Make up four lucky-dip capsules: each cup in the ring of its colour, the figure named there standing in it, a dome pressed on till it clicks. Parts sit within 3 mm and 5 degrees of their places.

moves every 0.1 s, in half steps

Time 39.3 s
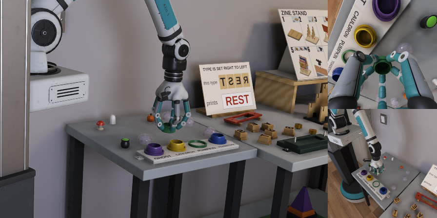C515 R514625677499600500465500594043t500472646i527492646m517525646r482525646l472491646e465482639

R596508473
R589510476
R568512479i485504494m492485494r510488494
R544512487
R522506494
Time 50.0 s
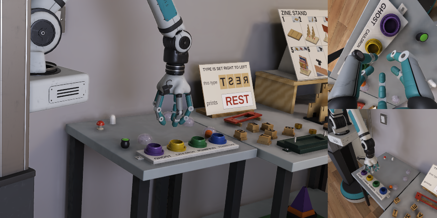C515 R509617667501600500465500594046t500468647i529490647m519525646r481525647l471490647e460474632

R394500480i501500500r500501500
R396502480
R400508481
R404512482
R422514484
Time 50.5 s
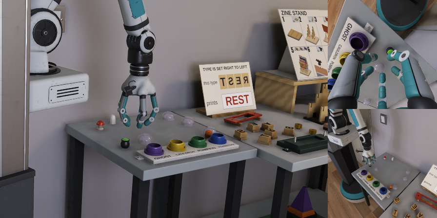C515 R485619663501600500465500594047t500468647i530490647m519526646r482525647l470490647e448467630

R445514489
R471510492
hold
hold
R500498498
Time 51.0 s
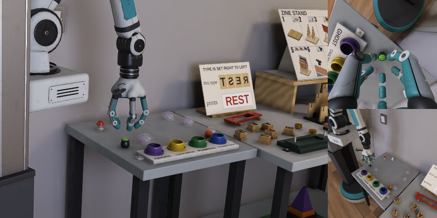C515 R477622661500600500465500594047t500468647i530490647m519526646r482525647l470490647e446467631

hold
hold
R500512498t500501500i499500500r500499500l501500500
R500528498t500505500i496501500m497497500r502496500l504501500
R502544498m497496500r503496500
R502552498t500505500i495502500r503496500l505502500
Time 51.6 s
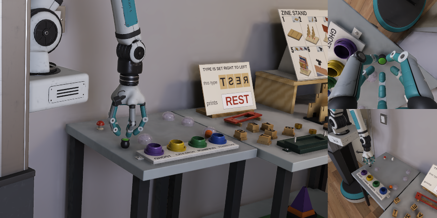C515 R477627661500600500465500594041t500472647i527491647m517524647r483523647l473491647e450470635

R500544498t500505500i495502500m497496500r503496500l505502500
R498526498t500505500i495502500m497496500r503496500l505502500
R498510498t500505500i495502500m497496500r503496500l505502500
Rt500505500i495502500m497496500r503496500l505502500
Rt500505500i495502500m497496500r503496500l505502500
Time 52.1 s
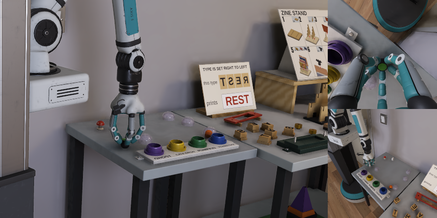C515 R477634661500600500465500594026t500480647i520494647m513518647r487517647l480494647e455474639

Rt500505500i495502500m497496500r503496500l506502500
Rt500501500i497501500m497496500r501499500l506502500
Rt500503498i495501497m497496497r503496497l505501497
Rt500507496i491503494m495493495r506492494l509502494
Rt500510494i487504492m492489492r508488492l513504491
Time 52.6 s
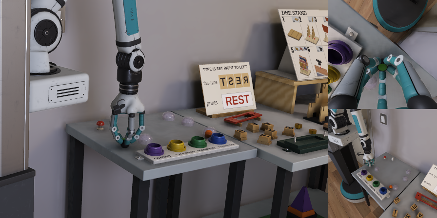C515 R477634661500600500465500594021t500482647i518494646m511516646r489515646l483494647e455474639

Rm493490494r507489494l512504493
R500486498t500508496r507490494
R505472497
R525456497i489504494
R548450496
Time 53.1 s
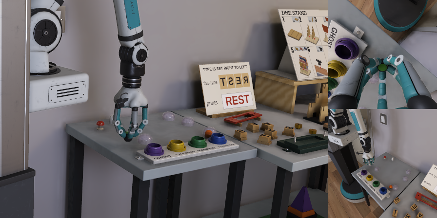C515 R480629661500600500465500594021t500482646i517494646m511515646r489515646l483495646e452471636

R573458495
R589472492
R598484492
R597492494
R593498495
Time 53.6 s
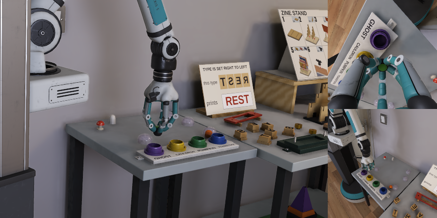C515 R505622660499600500465500594021t500482646i517494646m511515646r489515646l483495646e458473630

R585500493
R565502493
R542502494
R521500498
hold
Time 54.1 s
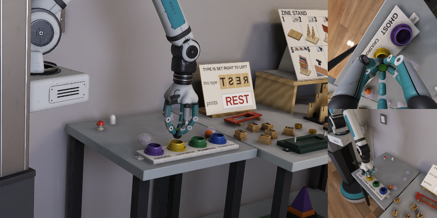C515 R518623659500600500465500594021t500482646i517494646m511515646r489515646l483495646e466477630

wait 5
R498500500
hold
hold
hold
R498508498
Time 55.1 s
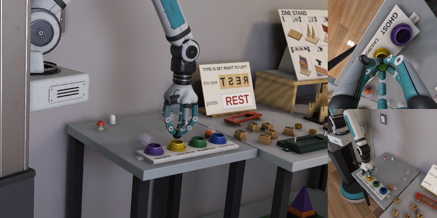C515 R518623659500600500465500594021t500482646i517494646m511515646r489515646l483495646e466477630

R500516498
R500522500
R500522500
R498520498
R498512498t500506497i492503496m494493496r504492496l509502496
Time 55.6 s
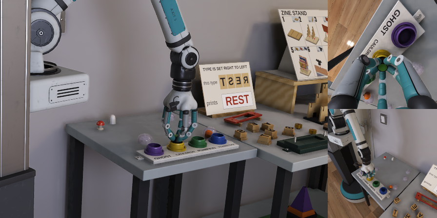C515 R518628659500600500465500594021t500482646i517494646m511515646r489515646l483495646e469481632

R498506498t500502499i497501499m498498499r502497499l503501499
Rt500499500i501500500m501500500r500501500l499500500
Rm501500500
Rt500499500m501501500r500501500
Ri501500500r499501500l499500500
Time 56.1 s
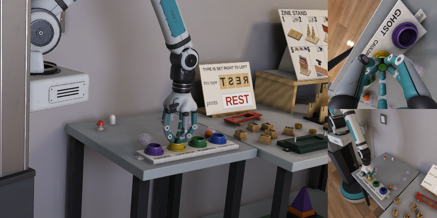C515 R518629659500600500465500594024t500480647i519494646m513517647r488517647l481494647e470481632

Rt500497500i503499500m502503500r498502500l497499500
R498496498t500494500i507498500m504506500r495506500l493497500
Rt500494500l492497500
R500496500i504499500m502503500r497503500l495498500
Rt500498500m500501500r499501500
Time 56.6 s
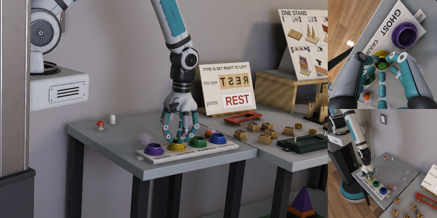C515 R518629659500600500465500594037t500474647i525492646m516522647r484522647l475492646e469481632

hold
R498498498
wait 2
R502484502t500498500i502499500m501501500r499502500l499499500
R506472509t500494500i505498500m503504500r497504500l495498500
R521468535t500492500i508497500m505506500r495507500l493498500
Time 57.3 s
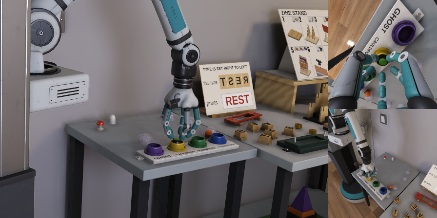C515 R519625661500600500465500594043t500470647i528491646m517524646r482524646l472491646e468480632

R538472561
R551478580l496499500
R553486587
R553492589
R553494589
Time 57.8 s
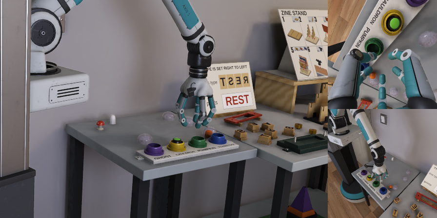C515 R533621683500600500465500594054t500465647i534489646m521528647r479529647l467489647e471487640

R555494589
R555496587
R554498585
R549500580
R538502561
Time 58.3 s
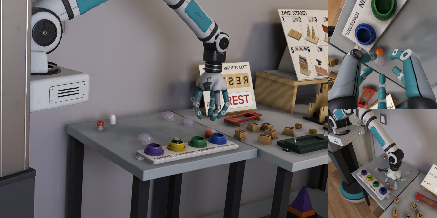C515 R546621704499600499465500594054t500465647i534489646m521528647r479529647l467489647e478504651

R524502540
R512500519
hold
R500498498
hold
hold
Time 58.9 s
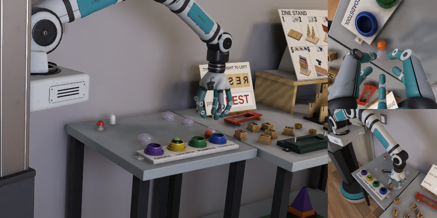C515 R550622710500600500465500594054t500465647i534489646m521528647r479529647l467489647e480510654

hold
R498514498
R500530498
R500550498
R500556500t500502500i499500500m499499500r501499500l502500500
R498550498t500505500i495501500m497496500r503496500l505501500
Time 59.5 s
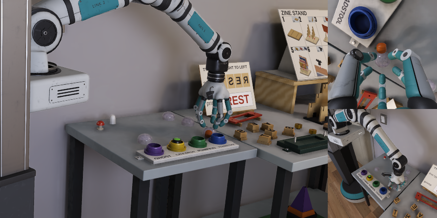C515 R550630710500600500465500594054t500465647i534489646m521528647r479529647l467489647e481516655

R498530498
R498512498t500505500i495502500m497496500r503496500l505502500
Rt500505500i495502500m497496500r503496500l505502500
Rt500505500i495502500m497496500r503496500l505502500
Rt500499500i499500500m500500499r503496500l500500499
